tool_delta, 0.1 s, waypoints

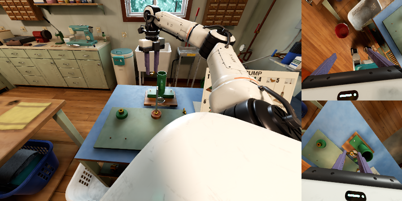R 6 277 593, 0 100 -1, 83 1 56, 44. L -310 205 -60, 0 100 0, 57 0 82, 128. Base. Head -55 40. Camera 493, 0 64 76, 100 0 0

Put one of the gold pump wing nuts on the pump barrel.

R531509550499501530490 L500500501 B500500500 E503500
